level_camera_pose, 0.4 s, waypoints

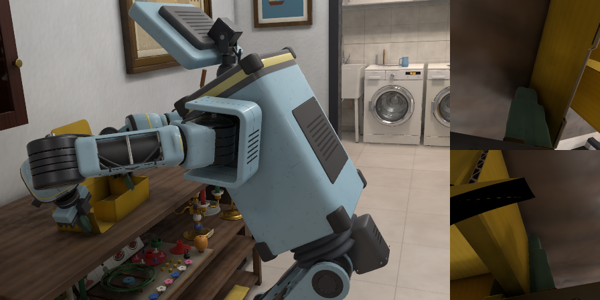R -340 525 1540, 36 93 -10, 29 -1 96, 10. L -417 515 1222, 15 87 47, 26 -50 83, 0. Base. Camera 1344, -1 25 97, 100 5 0
R415631635536593490529499596010 L396629555515587547526450583000 B500500500

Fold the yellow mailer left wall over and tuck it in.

R417637634545589487529499596008 L397625557512592537527461588015
